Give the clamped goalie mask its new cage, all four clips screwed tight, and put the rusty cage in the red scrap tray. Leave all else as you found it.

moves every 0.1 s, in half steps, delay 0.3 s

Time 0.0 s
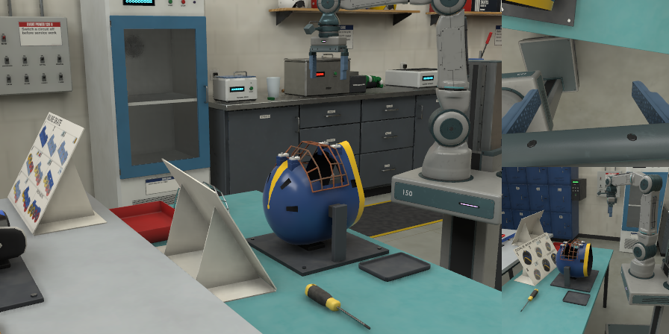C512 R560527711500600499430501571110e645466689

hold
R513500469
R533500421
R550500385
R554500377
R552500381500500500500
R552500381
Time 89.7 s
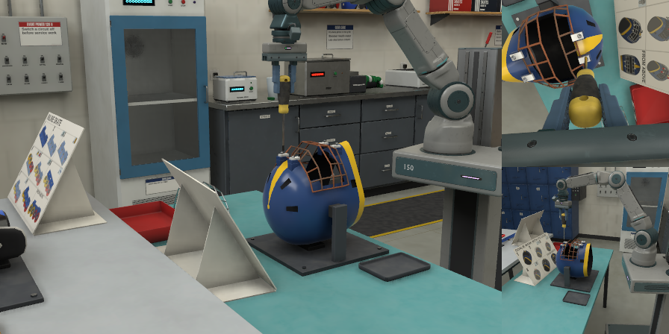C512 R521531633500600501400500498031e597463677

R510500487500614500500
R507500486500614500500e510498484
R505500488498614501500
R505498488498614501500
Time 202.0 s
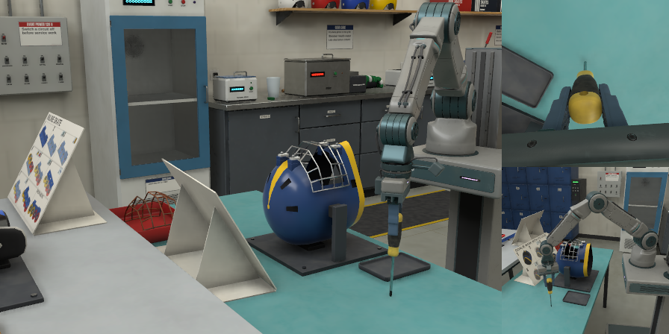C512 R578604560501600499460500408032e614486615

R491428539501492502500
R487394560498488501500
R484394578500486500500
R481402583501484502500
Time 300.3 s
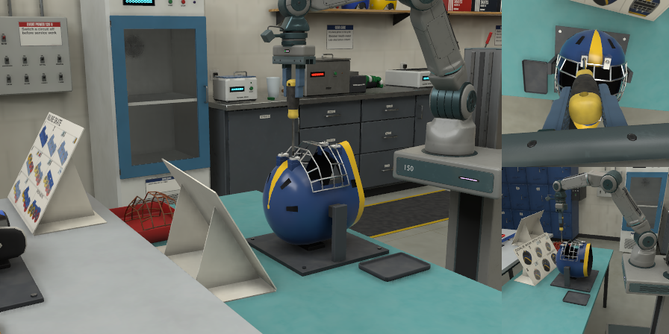C512 R526532624499600499450500587031e611463645

R504512499502618499500e507514468
R503512497502618499500e507516468
R503512497500618497500e506518466
R502512496500618497500
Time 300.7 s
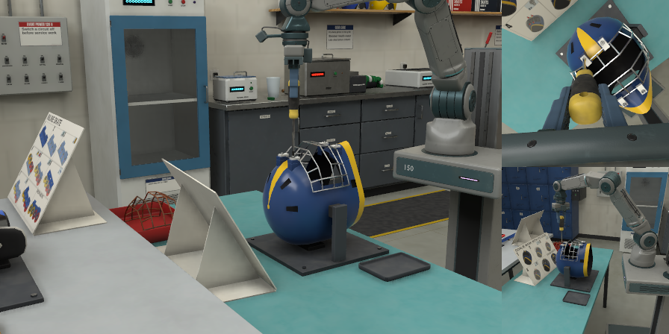C512 R526532623499600500543501590031e613465640

R502512496502618496500
R503512495502618496500
R502512496500618497500
R502514496500618497500e501530460
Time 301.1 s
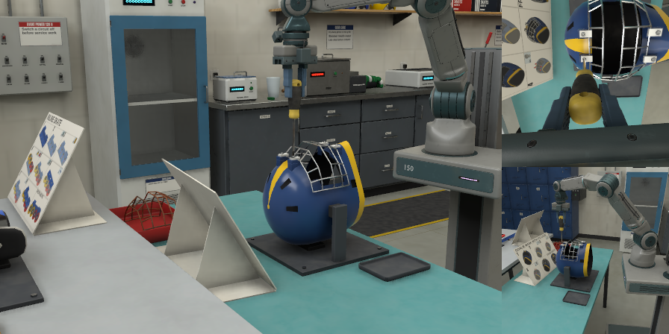C512 R526532623499600500593501537031e614468634

R501514494502618496500e497536459
R501514494502618496500e495536463
R499512496500610497500e494532468
R500504497500570497500
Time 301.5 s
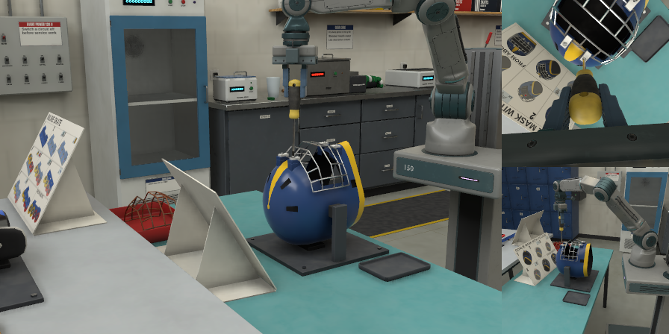C512 R526532623499600500589501454031e615473627

R500496497500518497500
R504494499500458497500
R506494501499410498500
R505498503499388498500
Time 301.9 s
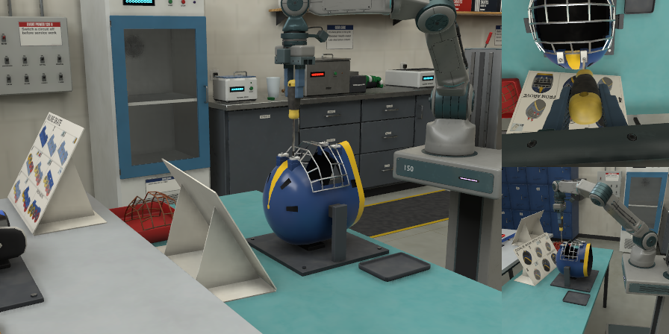C512 R526532622499600501556501417031e614477623

R503500503499384498500
R500500503500384500500e499478527
R500500503500384500500
R500500503500384500500
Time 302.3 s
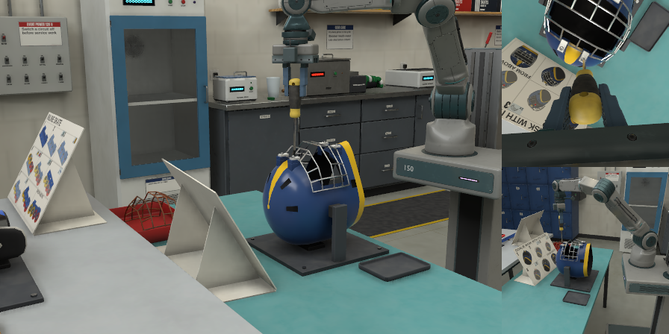C512 R527531622500600500599500487031e615471629

R498500504500384500500
R498500504498384501500
R498500501498384501500e496486527
R498498501500384500500
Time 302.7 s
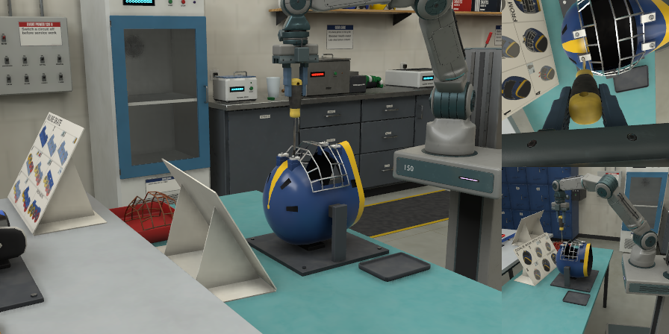C512 R527531623500600501582500558031e614467636

R497498503500384500500
R497498503500384500500
R497498503500384500500
R497498500500384500500
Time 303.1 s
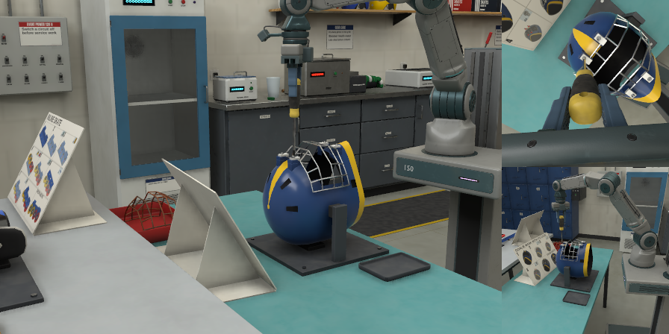C512 R526532624500600500499500600031e613464642

R496498498500384500500
R496498498501384502500e493496516
R497500497501384502500
R500500497500384500500
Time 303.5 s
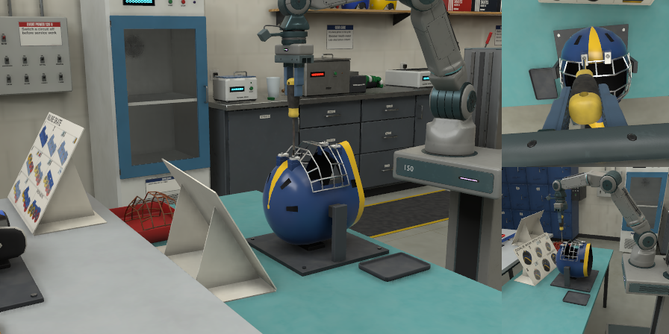C512 R525531623500600500431500573031e610463647

R499500498500384500500
R499498498500384500500
R500498497500392500500
R500500497500430500500
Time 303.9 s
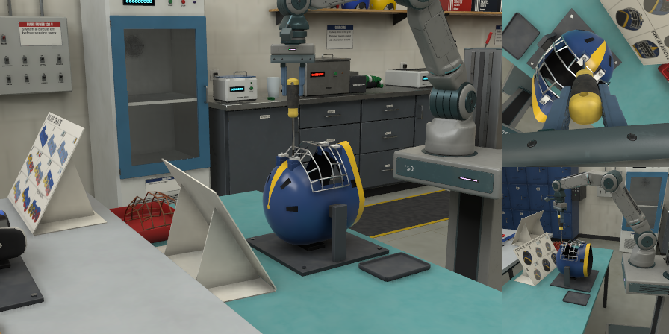C512 R525532623500600500400500496031e609462651

hold
hold
R500498500500500500500
hold
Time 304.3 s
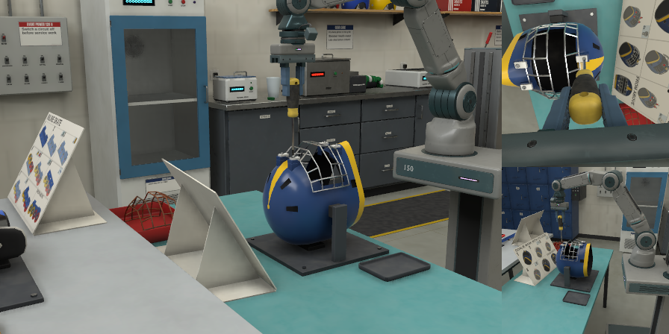C512 R525532623500600500416500446031e607462654

R501500502
hold
hold
R500506500
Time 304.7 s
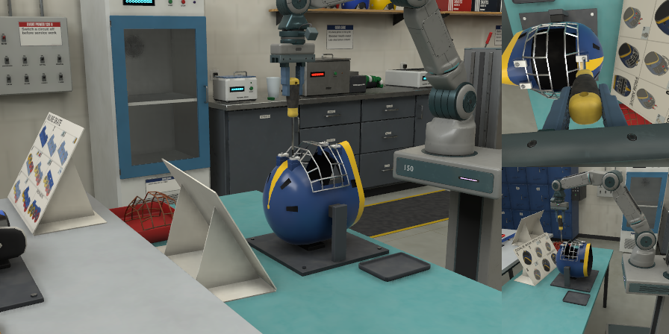C512 R525532623500600500416500446031e607462654

R500514500500508500500
R501512502500546500500e506502485
R500510503500590500500e511504478
R501510502502612499500e509506477
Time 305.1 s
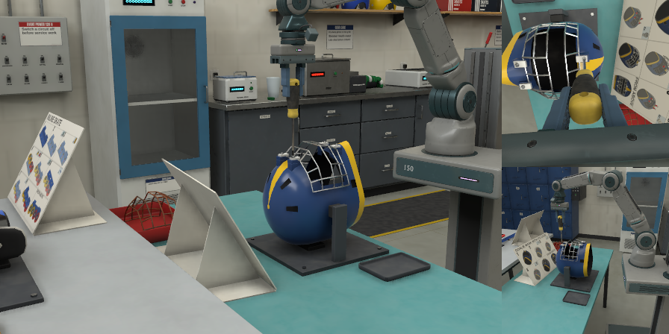C512 R525532623500600499413500451031e607462654

R501510502502618499500e508506478
R503510503500618497500e508506478
R503510503500618497500e508506475
R504510502500618497500e508508475
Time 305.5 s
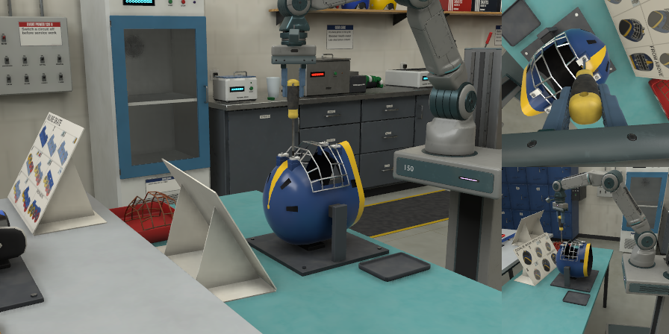C512 R525532623499600499404499529031e610462650

R504512502502618499500e508508472
R504512499502618499500
R504510499500618497500
R504510499500618497500
